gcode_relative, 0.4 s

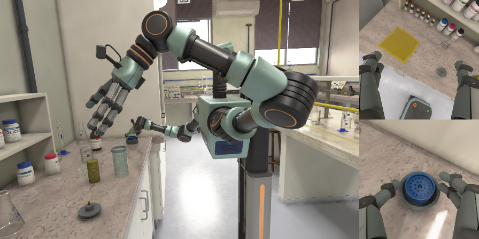R 597 -673 69, 44 -73 -53, -80 -58 13, 70, tips 0 -44 146, 12 43 147, -12 43 147. L 444 495 421, 67 12 -73, 39 -89 21, 126, tips 0 75 145, 12 -74 147, -12 -74 147. Base. Camera 267 990 493, -3 -98 -19, -100 4 -4

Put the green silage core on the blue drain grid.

T1 G91 G1 X4.9 Y58.4 Z17.5 A0.8 B0.0 C13.1 S71.2
